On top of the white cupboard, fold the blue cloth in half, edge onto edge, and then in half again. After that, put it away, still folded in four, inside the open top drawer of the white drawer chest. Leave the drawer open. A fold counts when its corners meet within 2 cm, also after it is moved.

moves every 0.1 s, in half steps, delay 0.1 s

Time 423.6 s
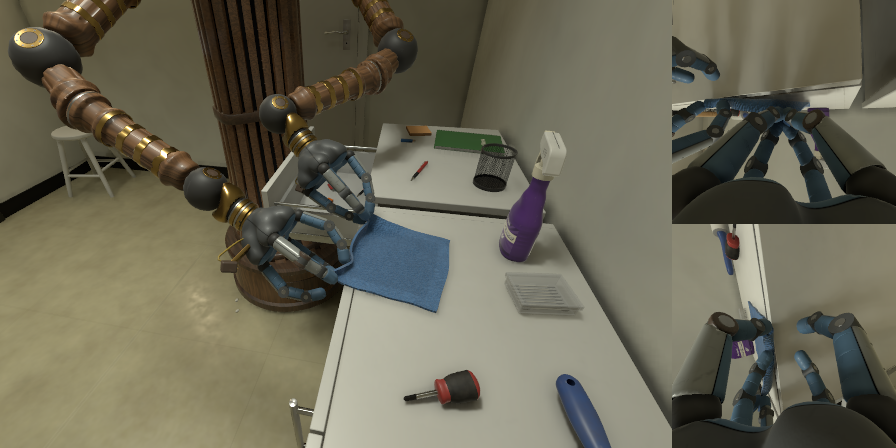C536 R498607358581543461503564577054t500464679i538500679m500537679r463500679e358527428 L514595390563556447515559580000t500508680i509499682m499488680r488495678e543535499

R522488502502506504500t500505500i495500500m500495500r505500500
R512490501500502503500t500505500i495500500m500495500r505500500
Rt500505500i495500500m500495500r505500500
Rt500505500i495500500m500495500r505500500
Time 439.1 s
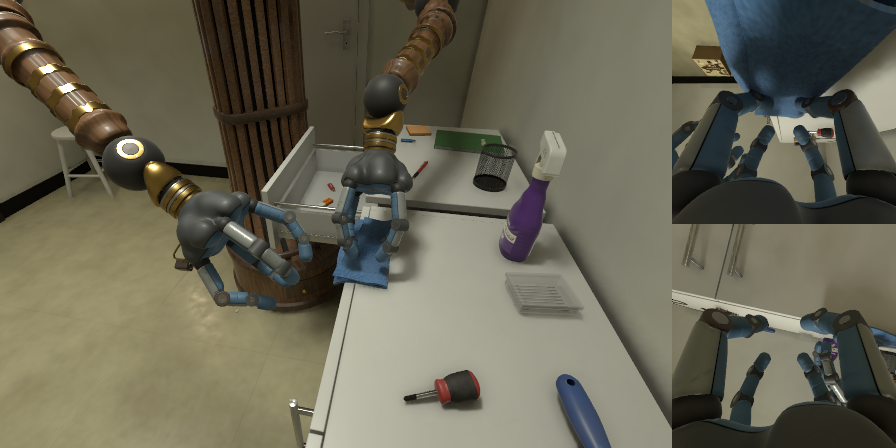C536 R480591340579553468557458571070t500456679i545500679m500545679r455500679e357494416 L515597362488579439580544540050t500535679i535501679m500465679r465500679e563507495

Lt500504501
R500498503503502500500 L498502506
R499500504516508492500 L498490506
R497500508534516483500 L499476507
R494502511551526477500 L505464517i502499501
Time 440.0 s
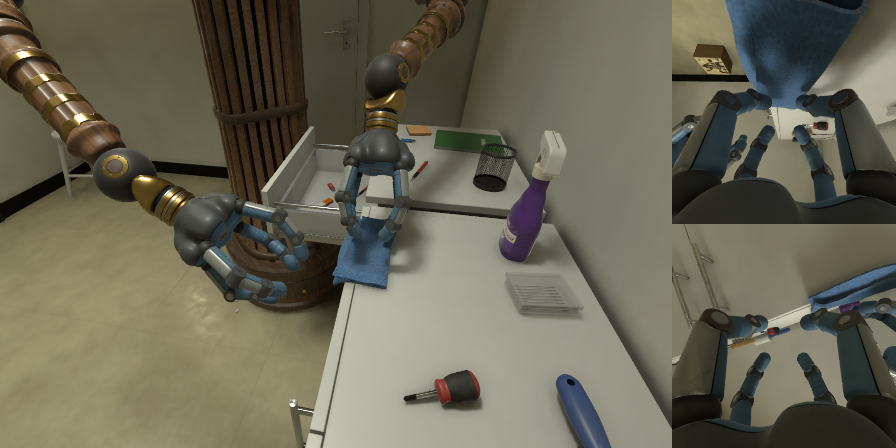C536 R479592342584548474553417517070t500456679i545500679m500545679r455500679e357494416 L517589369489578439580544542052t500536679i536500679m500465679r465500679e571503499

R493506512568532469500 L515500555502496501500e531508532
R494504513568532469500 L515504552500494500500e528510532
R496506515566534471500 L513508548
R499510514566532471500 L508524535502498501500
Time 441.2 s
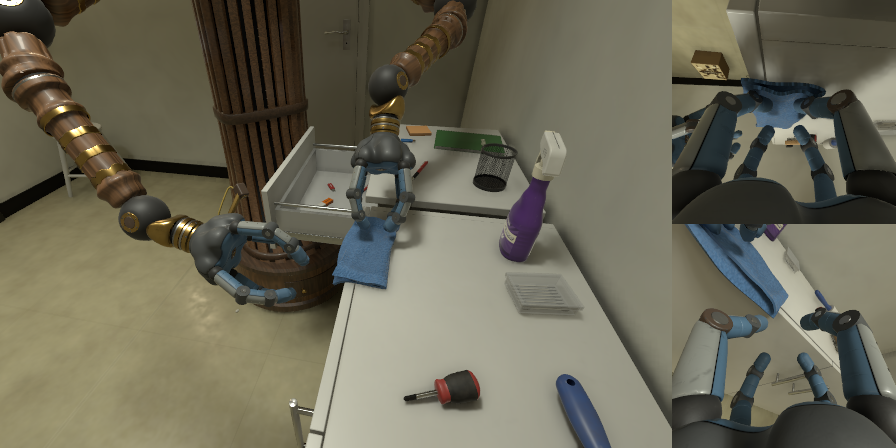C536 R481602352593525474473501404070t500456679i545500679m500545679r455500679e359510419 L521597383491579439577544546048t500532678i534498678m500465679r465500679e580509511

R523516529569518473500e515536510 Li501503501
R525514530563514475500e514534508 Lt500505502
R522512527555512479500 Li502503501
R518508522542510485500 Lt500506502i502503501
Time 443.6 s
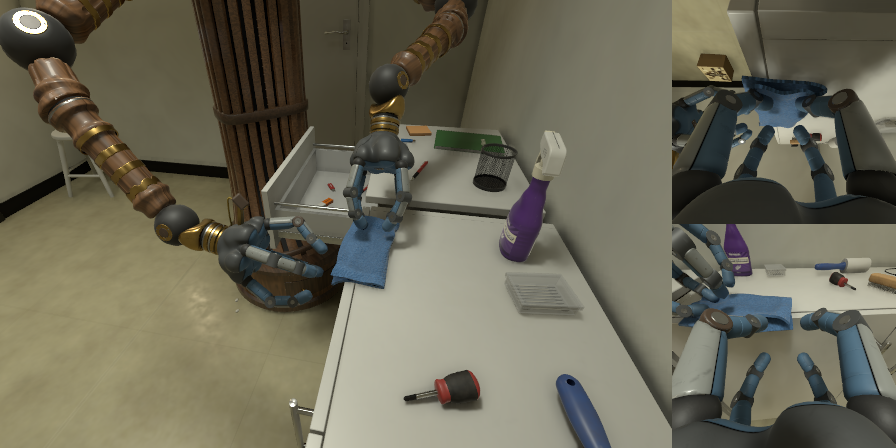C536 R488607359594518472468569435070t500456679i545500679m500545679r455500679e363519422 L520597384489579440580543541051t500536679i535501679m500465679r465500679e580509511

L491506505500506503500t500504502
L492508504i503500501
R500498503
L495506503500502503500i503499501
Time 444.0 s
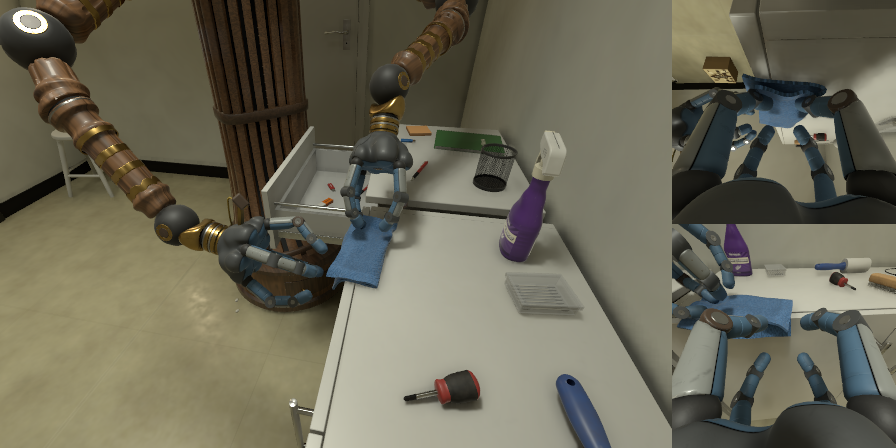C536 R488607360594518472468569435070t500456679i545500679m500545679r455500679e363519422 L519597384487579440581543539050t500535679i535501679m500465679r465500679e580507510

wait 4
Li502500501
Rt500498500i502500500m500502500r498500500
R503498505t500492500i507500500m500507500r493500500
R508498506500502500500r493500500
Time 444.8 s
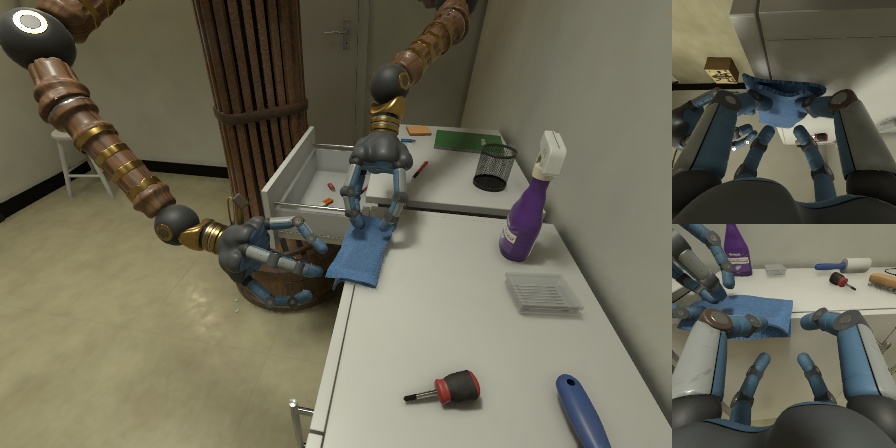C536 R488607360594518472468569435072t500454679i546500679m500546679r454500679e363519422 L518597384486579440582543538050t500535679i535500679m500465679r465500679e580507510

R514500508
R517500511500504500500t500499500 Li502501502
R522500507500504500500
R526500503 Li502501501
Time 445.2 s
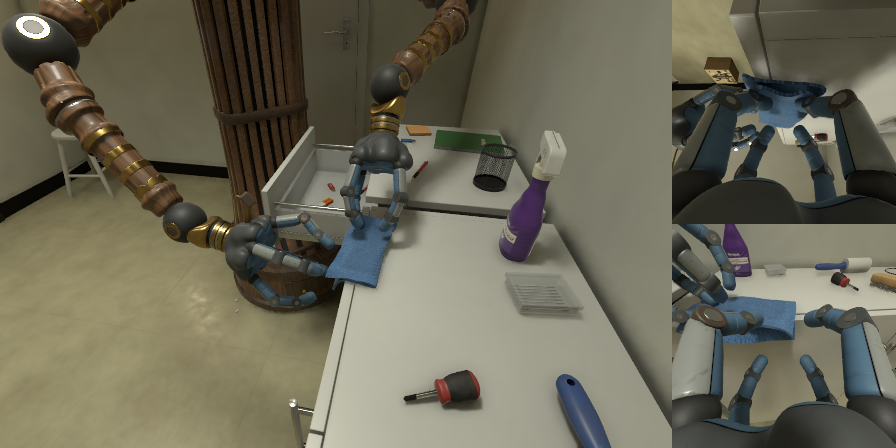C536 R491607361594518470466569436084t500448679i552500679m500552679r448500679e362521423 L518597384486579440582543538050t500535679i535500679m500465679r465500679e580506510

R528500497
R527498495
R525498494
R522498495
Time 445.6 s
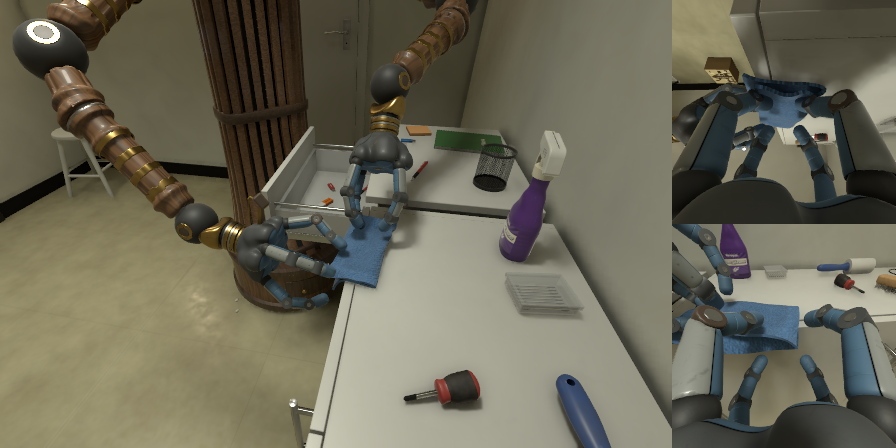C536 R497607360594518470466569436085t500448679i552500679m500552679r448500679e366523423 L518597384486579440582543538050t500535679i535500679m500465679r465500679e580506510

R520498498
R516498500
R508498499
Lt500505501i502500500
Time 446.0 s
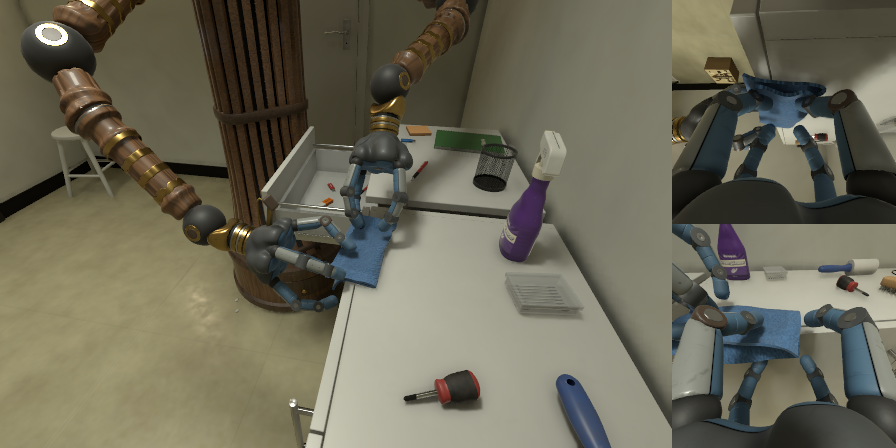C536 R501608359594518470466569436085t500448679i552500679m500552679r448500679e370524422 L518597384486579440582543538050t500535679i535500679m500465679r465500679e580506510

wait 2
Rt500502500i497500500m500497500r502501500
Rt500505500i494500500m500494500r505500500
Rt500505500
Rt500505500i494500500m500494500r505500500
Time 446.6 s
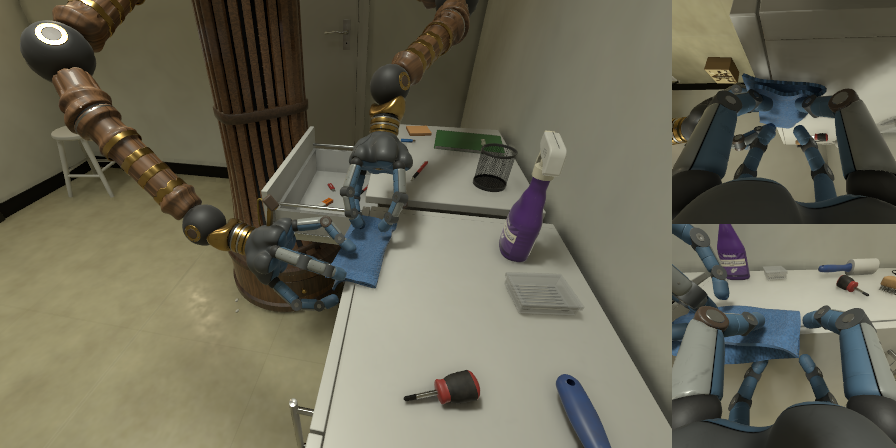C536 R501608358594518470466569436077t500451679i548500679m500548679r449500679e370524422 L518597384486579440582543538050t500535678i535500679m500465679r465500679e580507510

Rt500505500i494500500m500494500r505500500 Lt500504503
Rt500505500i494500500m500494500r505500500
Rt500505500i494500500m500494500r505500500
Rt500505500i494500500m500494500r505500500 Lt500505502i501501501
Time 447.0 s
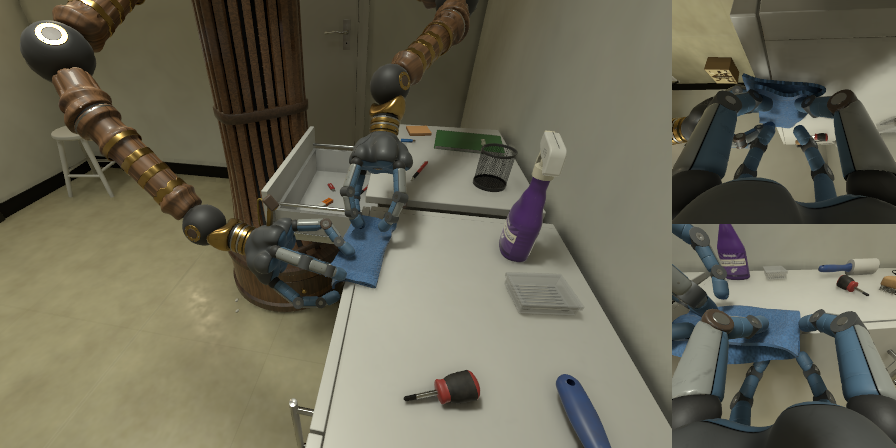C536 R501608358594518470466569436064t500458679i541500679m500541679r454500679e370524422 L518597384486579440582543538050t500534679i535500679m500465679r465500679e580507510

Rt500505500i494500500m500494500r505500500
Rt500505500i494500500m500494500r505499500
Rt500505500i494500500m500494500r505499500
Rt500505500i494500499m500494499r505499500
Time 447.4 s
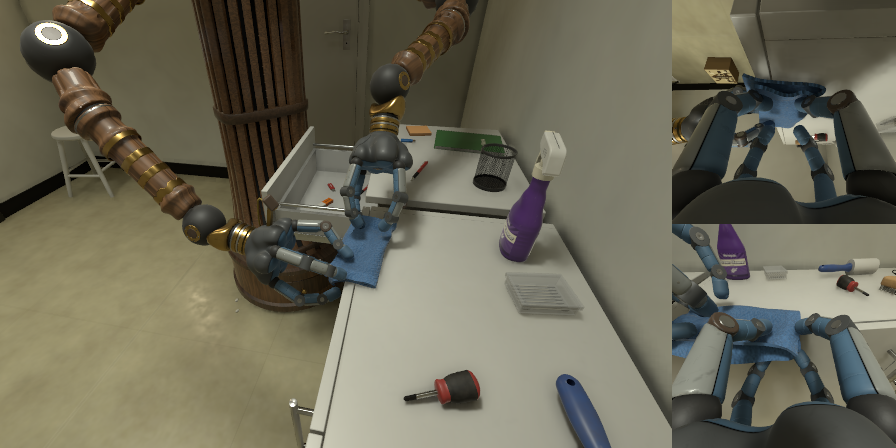C536 R501608358594518470466569436050t500464679i534500679m500534679r458501679e370524422 L518597384486579440582543538050t500535679i535500679m500465679r465500679e580507510

Rt500505500i494500499m500494499r505499500
Rt500505500i494500500m500495500r505499500 Lt500505501
Rt500505500i495500500m500495500r505499500
Rt500506500i495500500m500495500r505499500
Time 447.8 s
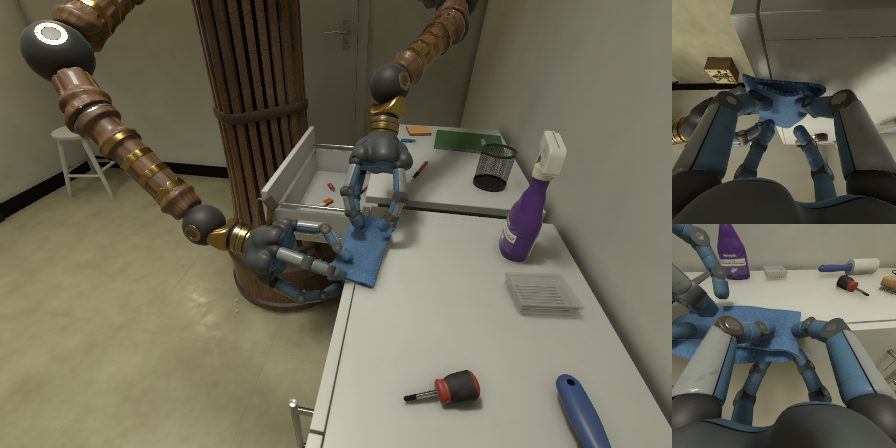C536 R501608358594518470466569436039t500470679i528500679m500527679r462501679e370524422 L518597384486579440582543538050t500535679i535500679m500465679r465500679e580507510

Rt500506500i494500500m500495500r505499500 Li502502500
Rt500507499i494500499m500495500r506499500
Rt500502499i493500499m500495500r506499500
R503500500500502500500i492500499m500495500r506499500
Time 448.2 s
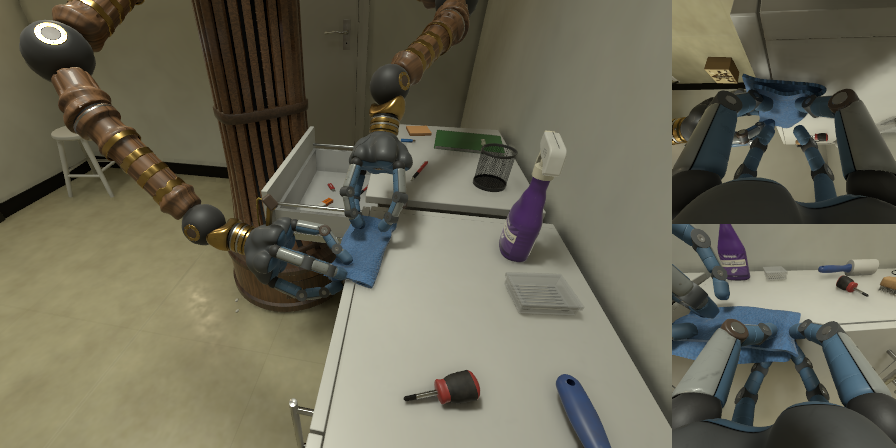C536 R501607358594518470466569436029t500473680i524500680m500522679r467501679e370524422 L518597384486579440582543538050t500535679i535500679m500465679r465500679e580507510

Rm500494500r506499500
R503500502i497501499m500494500r506500500
Rm500494500r506500500 Li502501501
Rm500493499r506499499 Lt500504502
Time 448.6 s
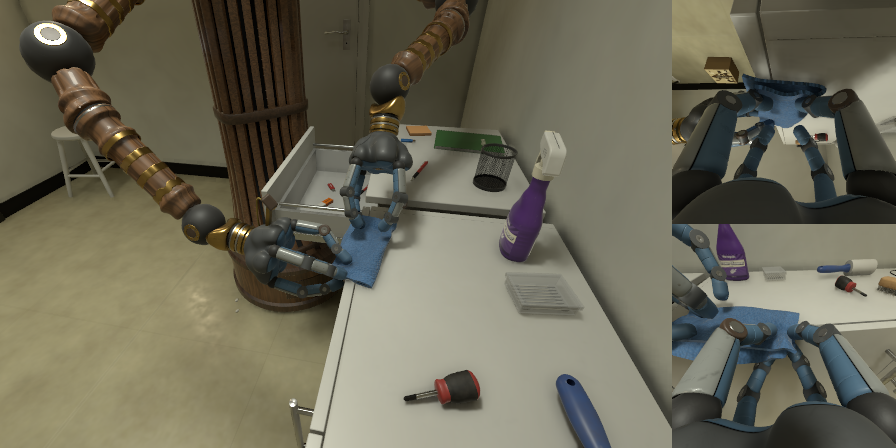C536 R501607358593518469466569437024t500472680i522499681m500516680r474501679e370524422 L518597384486579440582543538050t500535678i535500679m500465679r465500679e580507510

Ri497501498m500493499r506499500
Rm500493499r505499500
Rm501492500r505499500
Rm501492501r506499500
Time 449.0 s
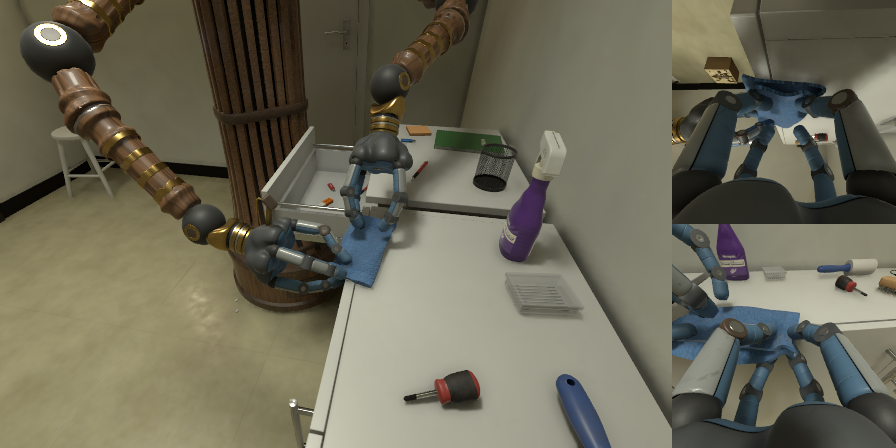C536 R501607358593518469466569437018t500472680i522499680m499510680r480501679e370524422 L518597384486579440582543538050t500535679i535500679m500465679r465500679e580507510

Rm501492499r505499500
R506500502r506500500
Rr507500499
Rr507500499
Rr507500499 Lt500504502i502501501
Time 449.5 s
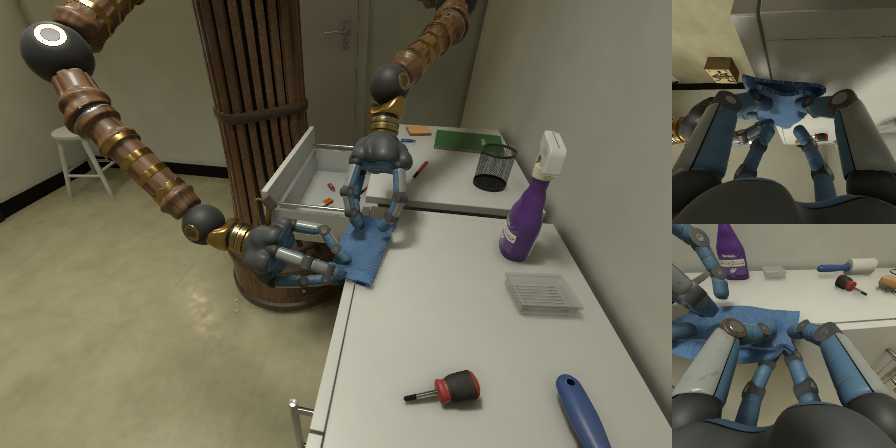C536 R500608358593518469466569437015t500472680i523498680m500506682r485500680e369525422 L518597384486579440582543538050t500535679i535500679m500465679r465500679e580507510

R507498501r508500499
Rr509500499
Rm499496499r510500500
Rt500503499r511500498 L496506502
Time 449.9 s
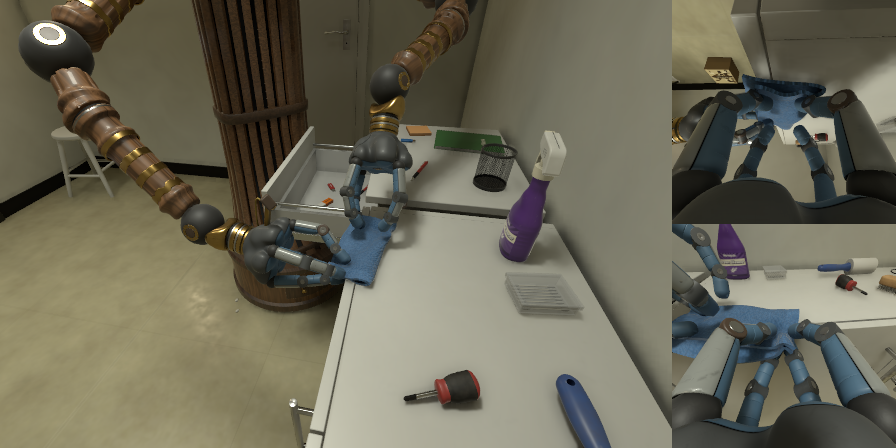C536 R500608359593518469466569437015t500472680i523498681m502507682r488500682e369524422 L518597384486579440582543538050t500535679i535500679m500465679r465500679e580507510

Rt500514493i480501489m498479488r521501485
Rt500525486i464501477m498460473r537501469
Rt500532480i452502464m497448458r548501453 Li502501501
Rt500529481m497453460r547502456
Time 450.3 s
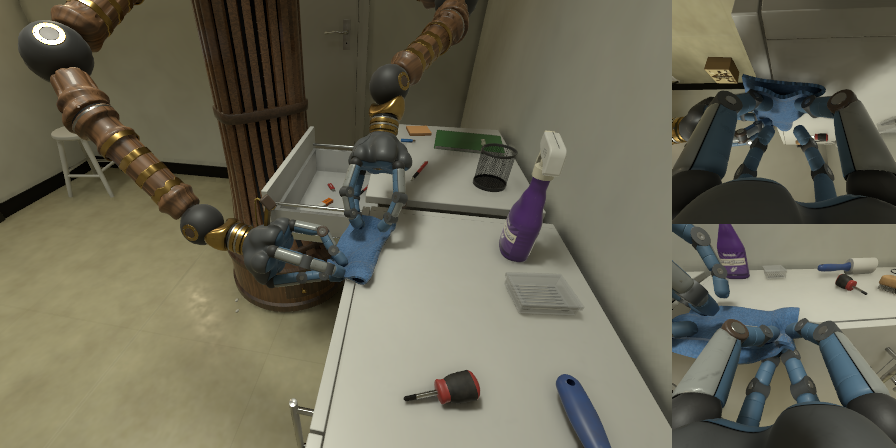C536 R500608359594518470466569436003t500478677i521494679m503501679r490498681e369524422 L518597384486579440582543538050t500534679i535500679m500465679r465500679e580507510

Ri455507466r547502457
Rm497455462r547501458
Rt500527483
Lt500505502
hold
L498506503
hold
R510496500
R510494500
hold
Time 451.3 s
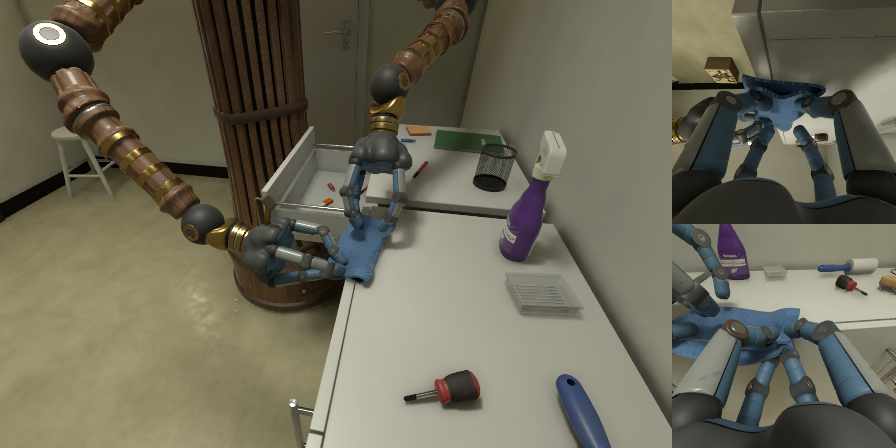C536 R500607359593518469466569437002t500479677i520493679m502500679r490499681e369524422 L518597384486579440582543538050t500534679i535500679m500465679r465500679e580507510

R508494499r547501458
R508492499
hold
R510492500
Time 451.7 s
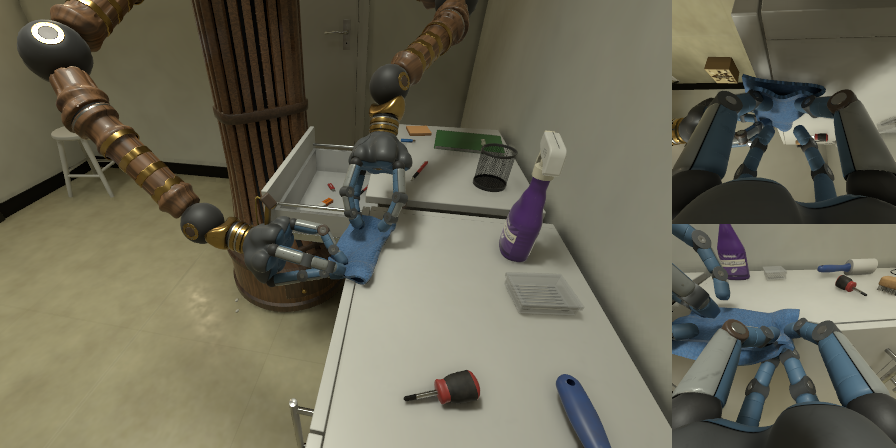C536 R500607359593518469466569437002t500479677i520493679m502500679r490499681e369524422 L518597384486579440582543538050t500534679i535500679m500465679r465500679e580507510

R510492500 Lt500506502
R510492500
R510492500
hold
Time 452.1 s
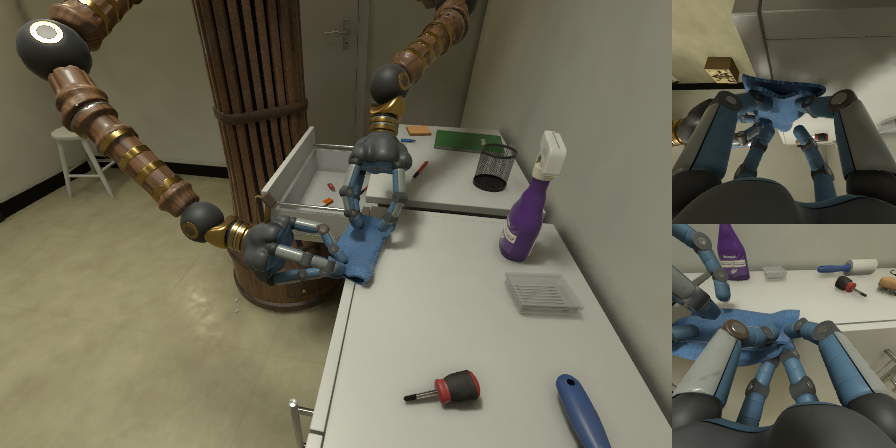C536 R500606359593518469466569437002t500479677i520493679m502500679r490499681e368524422 L518597384486579440582543538050t500535679i535500679m500465679r465500679e580507510

R508490499
hold
R510492500
hold
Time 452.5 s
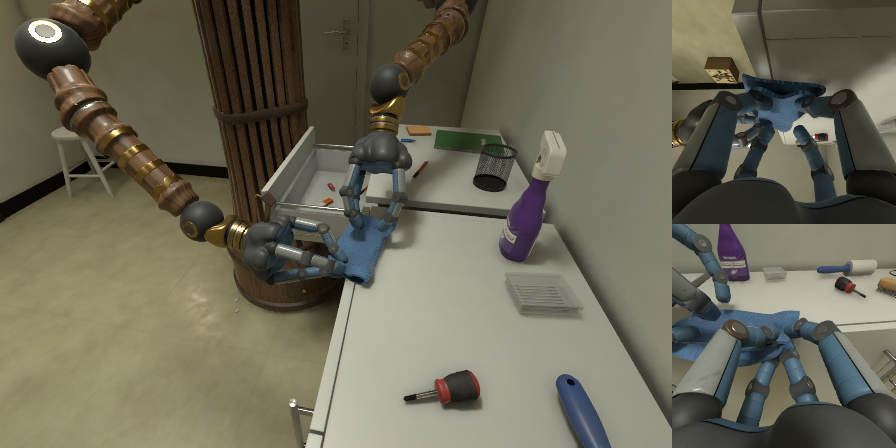C536 R500606359593518469466569437002t500479677i520493679m502500679r490499681e368523422 L518597384486579440582543538050t500535679i535500679m500465679r465500679e580507510

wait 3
R510494500498500499500
R510492500493500499500 Li502502500
R510488500488498503500
R510482500481496505500
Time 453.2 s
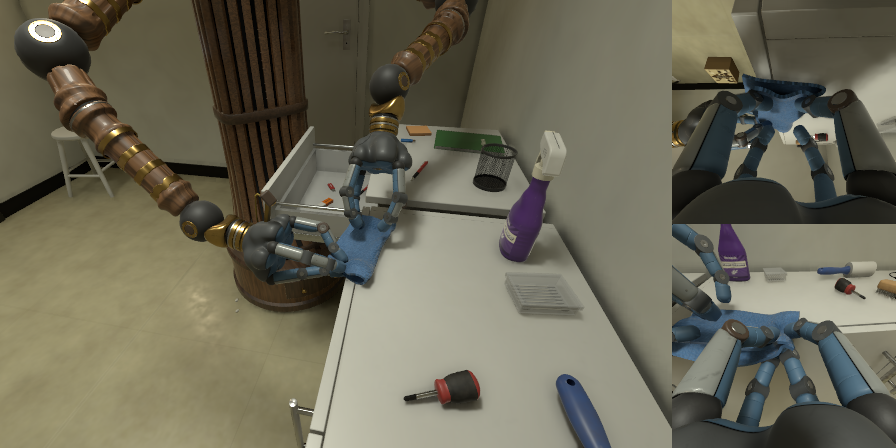C536 R500606359593518469466568435002t500479677i520493679m502500679r490499681e368523422 L518597384486579440582543538050t500535679i535500679m500465679r465500679e580507510

R510476503474496507500
R511474506470496509500
R509474507467494510500m498455462 L500506503
R509474507466494511500 L506506502i502501501
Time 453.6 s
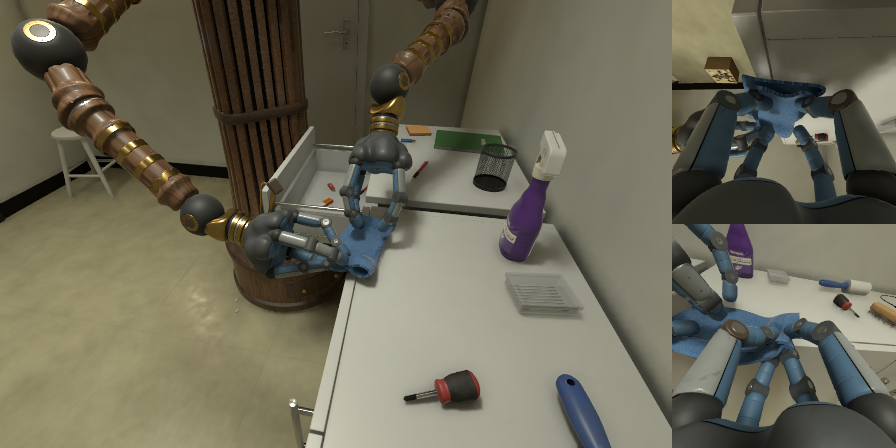C536 R501602359593518469464553423002t500479677i520493679m502500679r490499681e365524423 L518597384486579440582543538050t500534679i535500678m500465679r465500679e580507510

R512474507466494511500 L512504501t500506502
R515476510466492511500 L516504500
R521476509466492511500 L520506500
R526478513466494511500 L524506499i501502501
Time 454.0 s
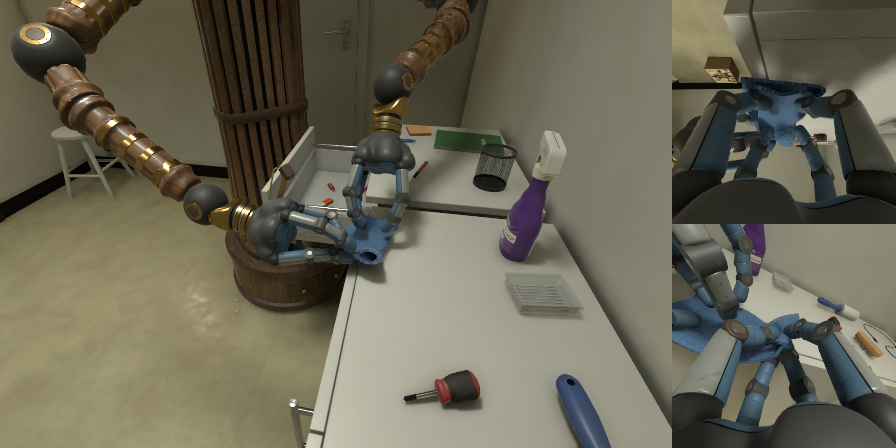C536 R504596360593519469465528410002t500479677i520493678m501500679r489499681e363525425 L520597383485579441581544538049t500534678i536500679m500465679r465500679e581506510

R527478514466494511500 L525504497
R526480513466494511500i457507467 L525504497t500507503
R524480514466492511500 L521506499
R519482518466492511500m499456462 L517506501t500507503i502503501
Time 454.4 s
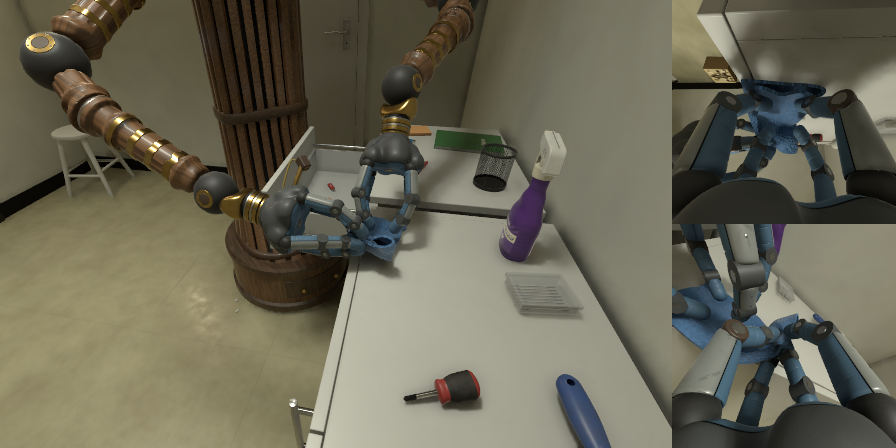C536 R510592362593519469468500405001t500479677i519493678m501499679r489498681e363530428 L524597382485579441581544538049t500534678i534499679m500465679r465500679e582506511

R515482520466494511500 L514504501t500508503i502504501
R511484521467494512500 L513498510
R508482522467492512500 L510488520
R507486523466492511500 L508478529t500507502e519486518
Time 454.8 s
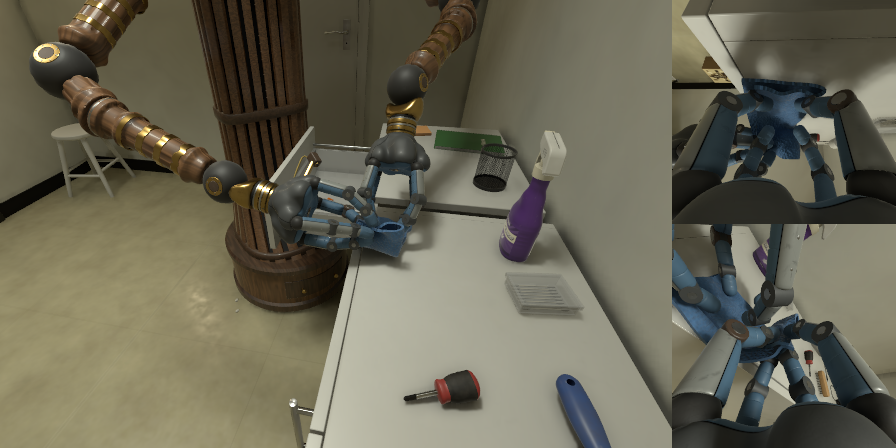C536 R513588366593520469475473407001t500479677i519494678m500499679r489498682e362534431 L527596383485579441581544538050t500535679i534500679m500465679r465500679e583505512

R509486525466492511500 L507468536t500504501i502501501e525480523
R507486523467492512500 L508462545497500500500t500499500i500498500e531482532
R506488525467492512500 L509458550t500495498
R507492526467492512500 L509458550497500500500t500495498i499498499
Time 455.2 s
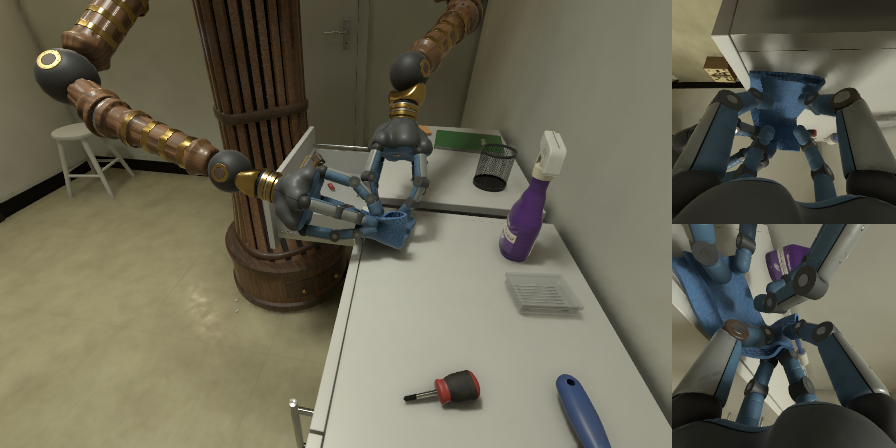C536 R515586370593521469484448416001t500478677i519494678m500499679r488498682e360537434 L529591390486579440581544538056t500541681i536502680m500465679r465500679e589502518

R509494525466492514500 L509460550497498500500t500496499
R509494525466492514500 L508462552498498503500
R506494525467492512500 L508460552496500502500t500499500
R507496526467490512500 L509462550497500500500
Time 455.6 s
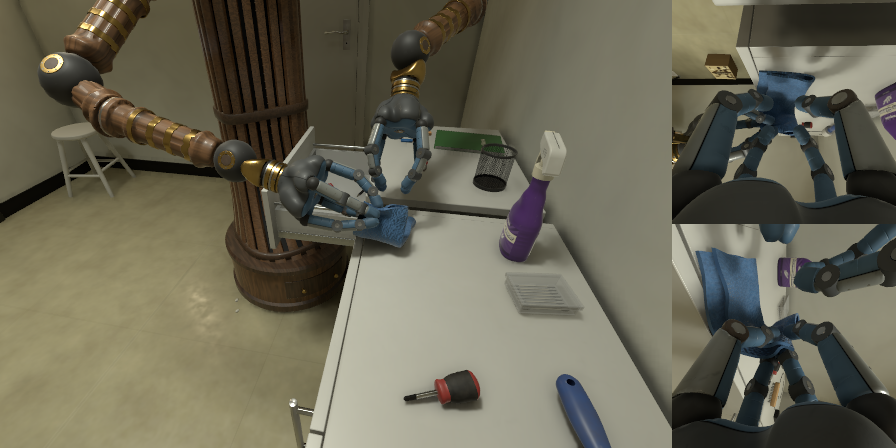C536 R517585375592523469496427432001t500478677i518494678m500499679r488497682e359539437 L531582401486577438580546538050t500535679i535500679m500465679r465500679e597499529

R509498525467490512500 L508464547497500500500
R509498525466490514500 L509468543
R507500523466490514500 L507470539499498502500e516482528
R505502522469490514500 L505474532
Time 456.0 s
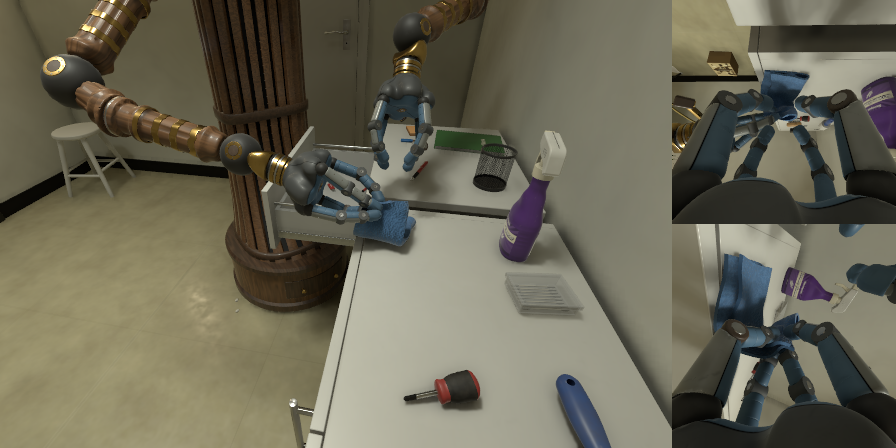C536 R518584380592525470508412452001t500478677i518494678m500499678r488497682e359540437 L533574411486576436580547537050t500535679i535500679m500465679r465500679e602497539

R505504522469490514500 L503480528497500500500
R507504521466490514500 L505484522
R507504521469492514500t500528482 L502488517
R504502514481494508500 L501492511
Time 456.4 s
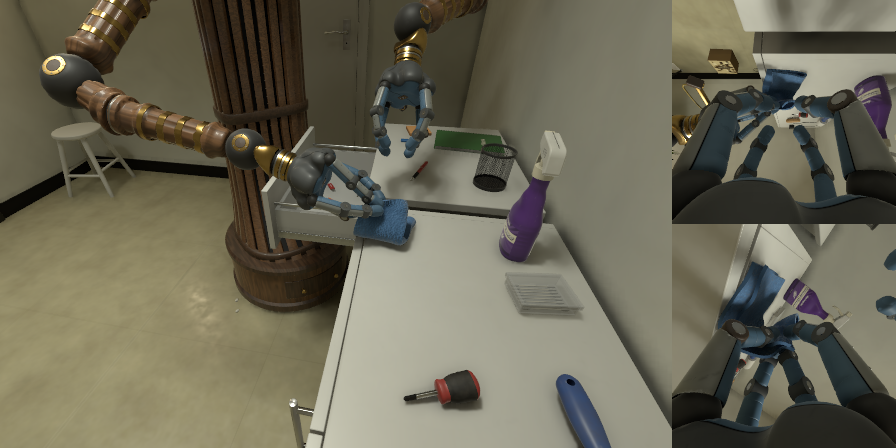C536 R520586385591528470521405477001t500478677i518495678m499499678r488497682e359540437 L534569417486574435580548537050t500535679i535500679m500465679r465500679e605495545

R501500506
hold
hold
hold
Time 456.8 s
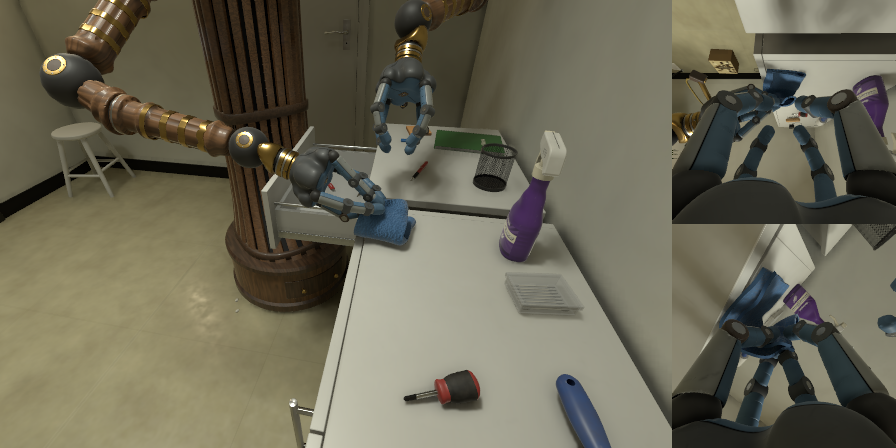C536 R520586386591528470525404485001t500478677i518495678m499499678r487497682e359540437 L534568418486574435580548537050t500535679i535500679m500465679r465500679e606494546

hold
R498500503
R498500503497500500500
hold
hold
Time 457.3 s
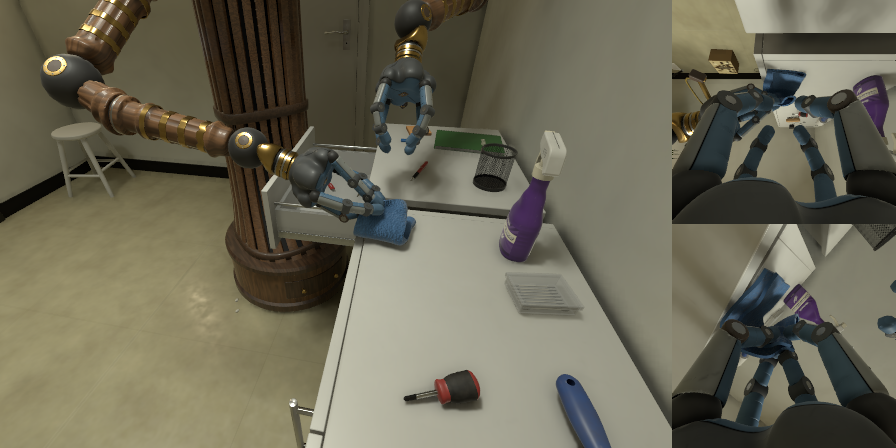C536 R520586386591528470525404486001t500478677i518495678m499499678r487497682e359540437 L534568418486574435580548537050t500535679i535500679m500465679r465500679e606494546

hold
R506502512488498509500 L510496485502510501500
R512504520475496516500 L520490468503520500500
R514506521472494516500 L529486457504524498500
R511506521474494517500 L530484452504528498500
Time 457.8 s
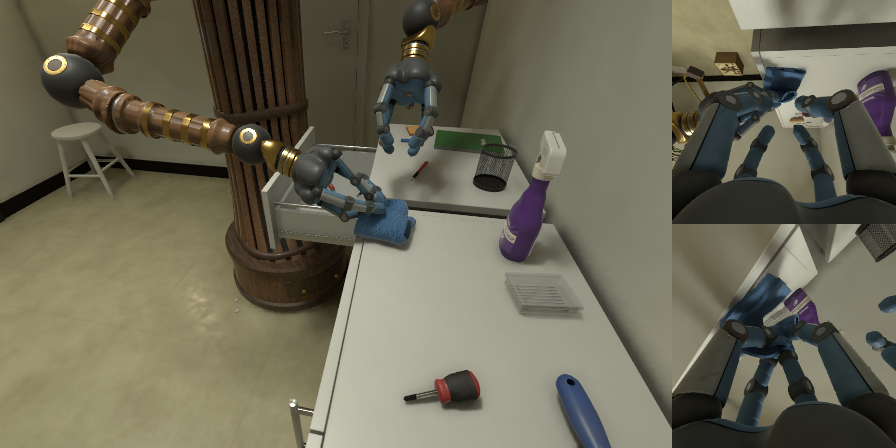C536 R521587388590531468531405495001t500478677i518495678m499499678r487497682e360540436 L536567415481575437582547532050t500535679i535500679m500465679r465500679e606488543

R510506520474494517500 L530482449504528498500
R509506517476494517500 L528482451503526500500
R511506519476494517500 L525486449501526498500e482532465
R512508517475494519500 L524496447502528497500e475572460
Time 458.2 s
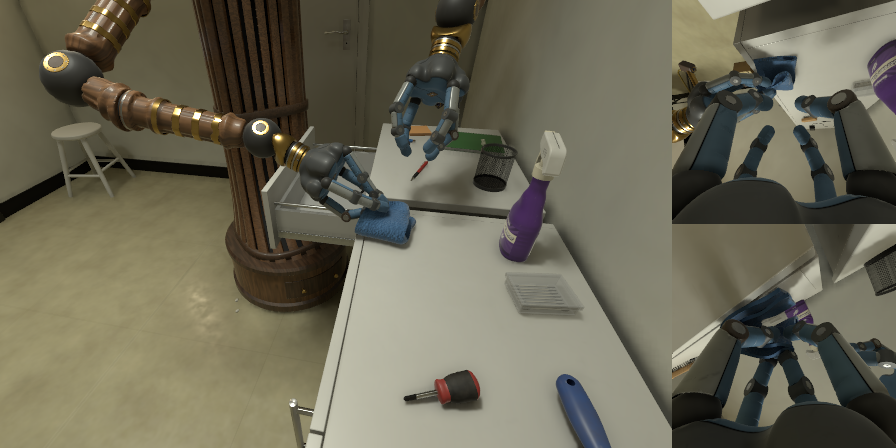C536 R523589392587536466543411514001t500478677i517495678m499499678r487497682e363537433 L542564403470577444588545515050t500535679i535500679m500465679r465500679e603476533

R513510516474492520500 L515510448503524500500e469570455
R512510514474490520500r551503456 L507524449
R507510513475490519500 L497532452
R503510510474488517500 L491534460
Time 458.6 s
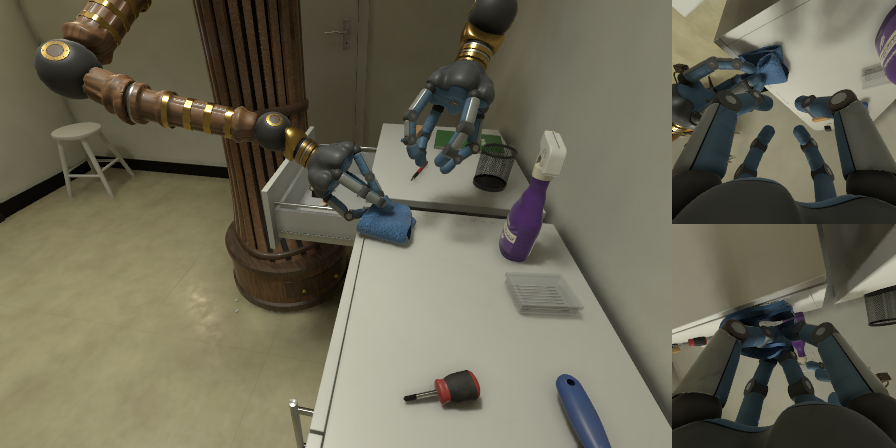C536 R526592395583542464554423534001t500478677i517495678m498498678r487497682e368531427 L546567391462578451589545502050t500535679i535500679m500465679r465500679e597488525

R502508507478488515500 L490530467
R502506504484490510500m502457463 L493524474
R500502503489494507500 L496516486
Rm502457463
